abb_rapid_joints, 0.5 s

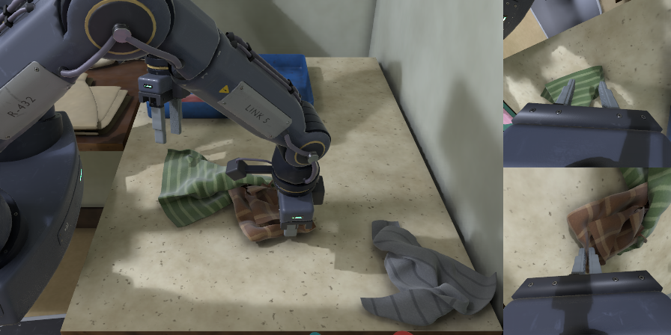R joints -8 53 -2 87 -7 38 16, 535 -83 24, 3 24 -97, 6 97 24, 6. L joints 4 25 8 129 -24 31 -6, 335 157 72, -3 -19 -98, 50 85 -18, 45. Torso joints 490. Base. Camera 398 -712 611, 9 80 -59, 99 -11 0
T_ROB_R: MoveAbsJ [-8.2,53.4,-2.4,87.3,-7.0,38.4,15.8], vmax, fine, tool0;
T_ROB_R: g_MoveTo 6.3;
T_ROB_L: MoveAbsJ [4.0,24.7,7.5,128.8,-23.6,31.3,-6.2], vmax, fine, tool0;
T_ROB_L: g_MoveTo 45.5;
Set_torso [489.7];
Set_base [0.0,0.0,0.0];

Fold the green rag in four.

T_ROB_R: g_MoveTo 5.7;
T_ROB_L: MoveAbsJ [-3.3,25.9,9.0,128.8,-31.8,33.5,-9.1], vmax, fine, tool0;
